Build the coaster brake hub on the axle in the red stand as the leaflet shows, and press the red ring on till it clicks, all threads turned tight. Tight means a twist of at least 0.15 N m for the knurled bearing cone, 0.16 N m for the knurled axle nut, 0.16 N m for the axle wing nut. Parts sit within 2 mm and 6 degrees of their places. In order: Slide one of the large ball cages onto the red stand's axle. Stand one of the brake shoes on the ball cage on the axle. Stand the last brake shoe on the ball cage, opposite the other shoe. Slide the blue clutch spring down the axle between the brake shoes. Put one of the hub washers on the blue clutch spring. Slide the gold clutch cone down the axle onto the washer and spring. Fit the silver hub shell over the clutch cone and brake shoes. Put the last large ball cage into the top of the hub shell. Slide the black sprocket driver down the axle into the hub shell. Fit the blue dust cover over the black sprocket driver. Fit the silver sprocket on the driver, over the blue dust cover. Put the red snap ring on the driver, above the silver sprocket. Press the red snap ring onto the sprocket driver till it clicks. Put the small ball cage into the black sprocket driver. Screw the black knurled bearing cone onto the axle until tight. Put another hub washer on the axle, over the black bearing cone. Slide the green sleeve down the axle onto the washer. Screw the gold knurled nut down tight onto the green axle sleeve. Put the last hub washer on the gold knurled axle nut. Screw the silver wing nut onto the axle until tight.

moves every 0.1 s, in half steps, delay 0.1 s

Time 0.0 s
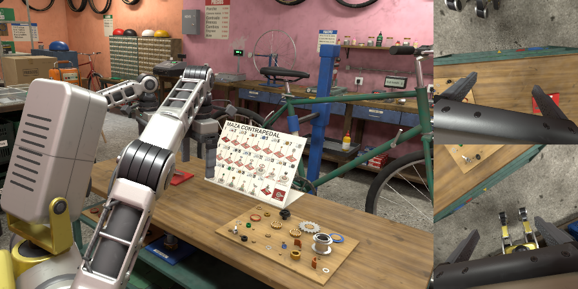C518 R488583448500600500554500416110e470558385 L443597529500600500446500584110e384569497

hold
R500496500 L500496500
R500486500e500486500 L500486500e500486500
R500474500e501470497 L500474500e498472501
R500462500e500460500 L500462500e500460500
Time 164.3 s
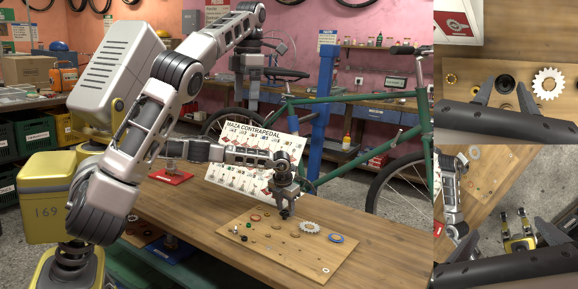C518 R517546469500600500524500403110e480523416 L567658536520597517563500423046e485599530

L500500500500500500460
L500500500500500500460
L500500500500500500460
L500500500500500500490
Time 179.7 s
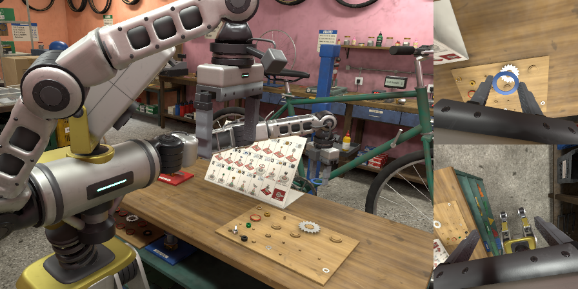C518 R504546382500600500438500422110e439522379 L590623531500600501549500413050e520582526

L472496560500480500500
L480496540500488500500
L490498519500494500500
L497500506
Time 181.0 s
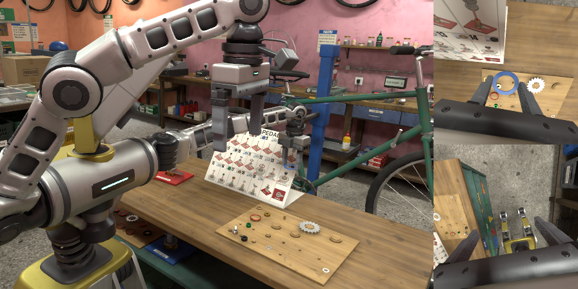C518 R509546392500600500447500415110e444522381 L570622562500600500569500427050e504581540

R501500502 L500500502 B496500567
B496499572
L497500501 B495499576
B495500578
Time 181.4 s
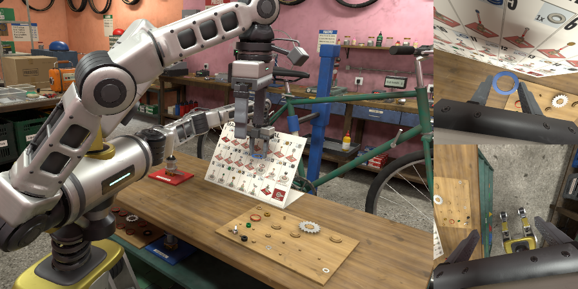C518 R516546413500600500466500406110e454522388 L540623591500600500582500443050e481581556

B495500578
B495500577
B495499574
B496499570
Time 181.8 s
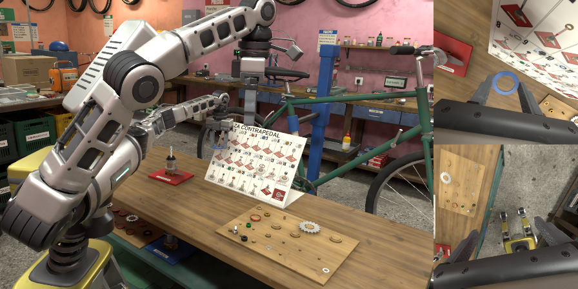C518 R517546437500600500489500401110e463523399 L499623616500600500593500464050e450581568

B496500564
L503500500 B497500556
B497500547
B498500537
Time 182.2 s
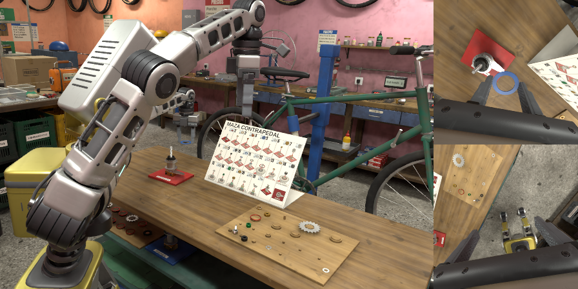C518 R515546456500600500507500400110e468523408 L463623628500600500598500482050e423581572

R500500497 L502498499 B498500527
L504500499 B499500516
R500500497
hold
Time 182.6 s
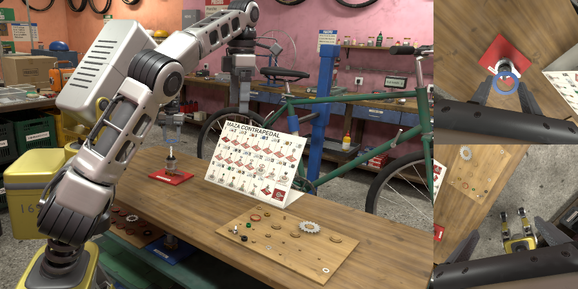C518 R513546462500600500514500401110e470522413 L450622631500600500599500489050e411581572

R502500499 L502500499
hold
hold
hold
L495518496
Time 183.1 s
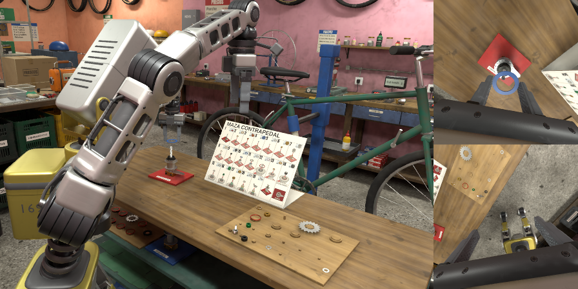C518 R513546462500600500514500401110e470522413 L450623631500600500599500489050e411581572

L492538496
L492558496
L496568498
L500566500
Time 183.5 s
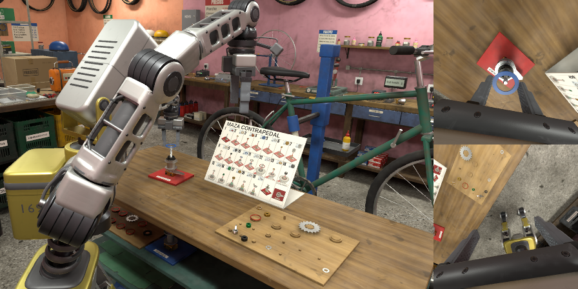C518 R513546462500600500514500401110e470522413 L449630630500600500599500489050e408581571

L500556500
L500540500
L500524500500500500514
L500510500
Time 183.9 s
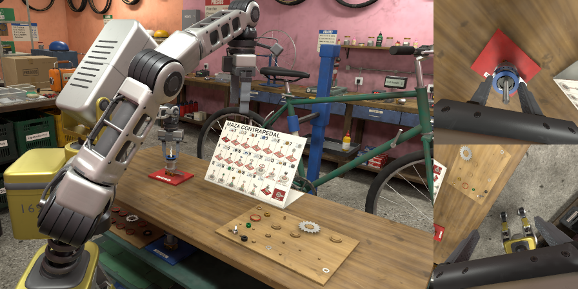C518 R513546462500600500514500401110e470522413 L449642630500600500599500489050e407582571

hold
hold
hold
hold
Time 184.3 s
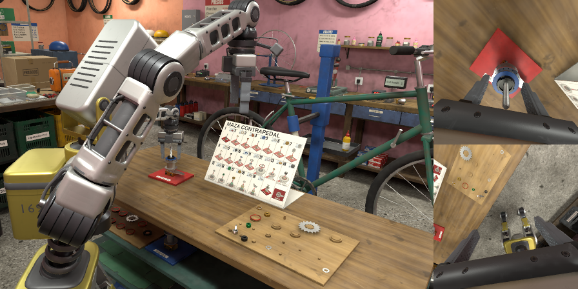C518 R513546462500600500514500401110e470522413 L449644630500600500599500489064e408582571

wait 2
L500480500
L500456500
L506434498
L517422492499498498525
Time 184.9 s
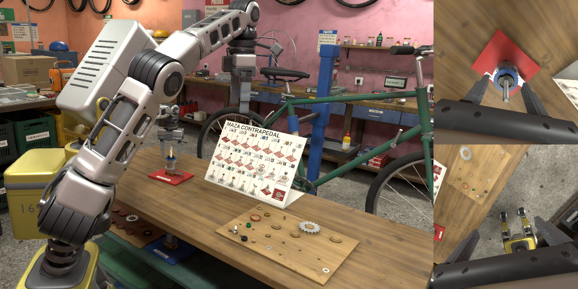C518 R513546462500600500514500401110e470522413 L449639630500600500599500489064e407581571

L543440477499494498500
L569470465500488500500
L584500458501486502500
L585520457500486500500
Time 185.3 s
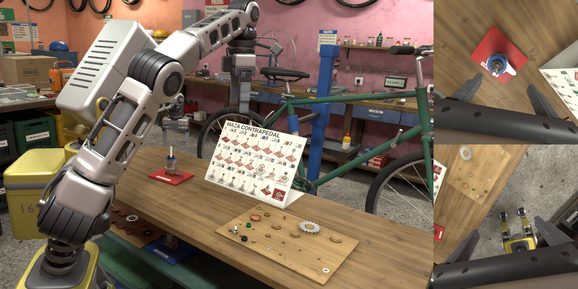C518 R513546462500600500514500401110e470522413 L458627626501600500600499494089e410581572

L585528457500486500500
L587528456500484500500
L587528456500484500500
L585526457499486498500
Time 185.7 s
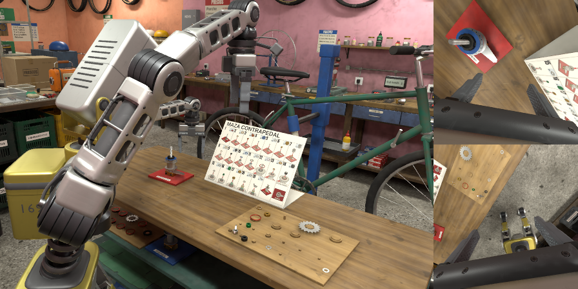C518 R513546462500600500514500401110e470522413 L476632616500600500600500505089e419584572

L581526460499486498500
L575524463500488500500e555506493
L558518470500490500500
L540510479500494500500
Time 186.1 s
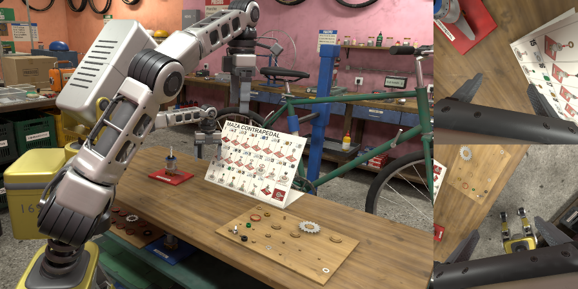C518 R513546462500600500514500401110e470522413 L494638607500600500599500516089e432587571

L518506491500496500500
hold
L500500500
hold
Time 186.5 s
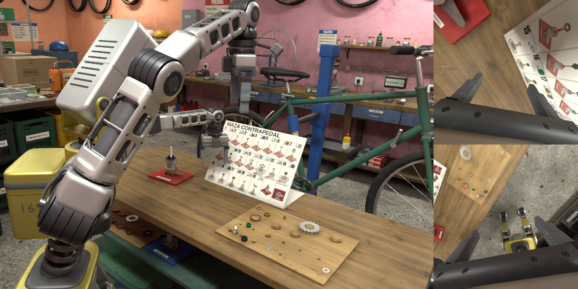C518 R513546462500600500514500401110e470522413 L499639605500600500598500519089e436587570

B500500499
B500500492
B501500480
L503500498 B501500466
R503500497 B501500453
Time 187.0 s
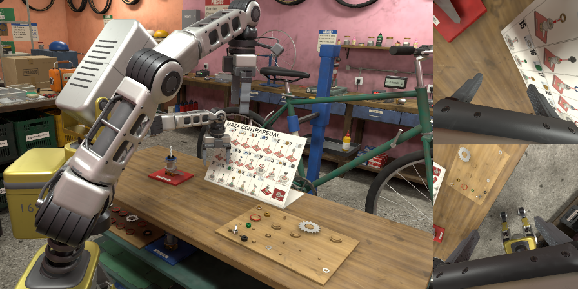C518 R514546458500600500510500401110e469522410 L506639601500600500599500515089e443587569

R500500497 B502500443
L501498499 B502500435
R501500499 L501500499500502500500 B502500429
L501500498 B502500426
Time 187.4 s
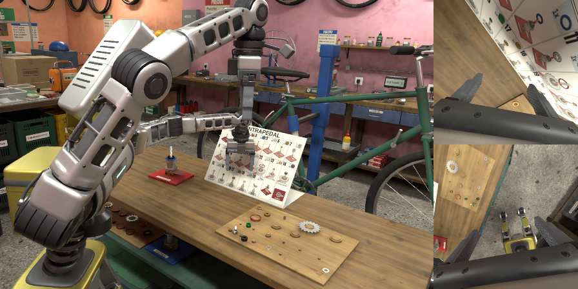C518 R516546443500600500495500400110e464522402 L530639585500600500600500500089e461587564

B503500427
B503500431
B502500437
B501499446
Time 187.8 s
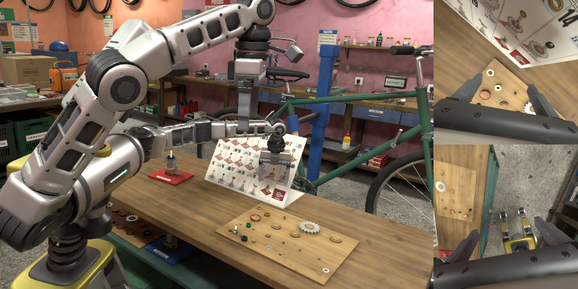C518 R515546420500600500473500404110e456522392 L560639556500600500597500477089e489587550

B501499457
L498500504 B501500470
R501500503 L499500504 B501501484
R500500504 L498500506500498500500
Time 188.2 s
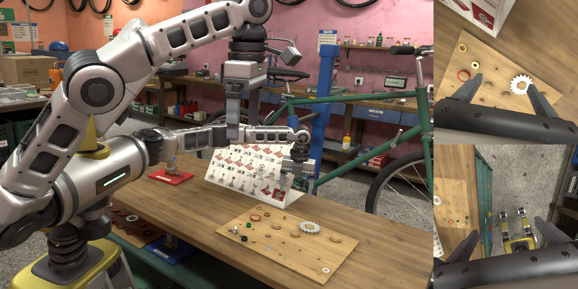C518 R512546406500600500460500408110e449522387 L575639535500600500593500464089e503587539

hold
hold
hold
hold
